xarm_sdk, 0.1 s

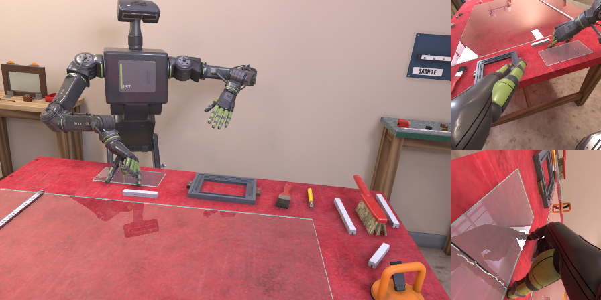R 648 -96 11, 54 -23 -81, 39 92 0, 65, tips 14 -8 124, 15 101 125, 6 43 74, -10 40 66, -21 39 59. L 417 270 152, -15 -40 -90, -94 33 1, 29, tips 56 -104 74, 26 -143 97, 5 -153 102, -18 -145 98, -40 -123 86. Base. Camera 1880 -149 593, -89 30 -35, 29 95 7
right.set_servo_cartesian([648.3, -96.2, 11.1, 179.9, 35.6, 157.0])
right.set_gripper_position(575)
right.move_thumb(14.2, -7.6, 124.3)
right.move_index(14.8, 101.3, 125.0)
right.move_middle(6.3, 43.4, 74.0)
right.move_ring(-10.0, 40.4, 66.1)
right.move_little(-21.5, 38.9, 59.4)
left.set_servo_cartesian([416.5, 270.1, 151.5, 179.3, -25.5, -109.2])
left.set_gripper_position(259)
left.move_thumb(55.7, -104.1, 73.9)
left.move_index(26.5, -143.3, 96.8)
left.move_middle(4.6, -153.5, 101.9)
left.move_ring(-17.5, -144.9, 97.6)
left.move_little(-39.7, -122.7, 85.7)
base.move(0.0, 0.0, 0.0)

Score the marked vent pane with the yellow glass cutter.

right.set_servo_cartesian([634.0, -90.3, 10.2, 179.9, 35.5, 157.0])
right.set_gripper_position(572)
right.move_thumb(14.8, -7.5, 124.7)
right.move_index(15.0, 101.2, 125.1)
right.move_middle(6.3, 43.2, 74.1)
right.move_little(-21.3, 38.9, 60.0)
left.set_servo_cartesian([416.3, 270.0, 151.7, 179.3, -25.5, -109.2])
left.set_gripper_position(261)
left.move_thumb(56.1, -103.3, 74.7)
left.move_index(26.4, -143.3, 96.8)
left.move_middle(4.5, -153.5, 101.8)
left.move_ring(-17.5, -145.3, 97.0)
left.move_little(-39.8, -122.8, 85.6)
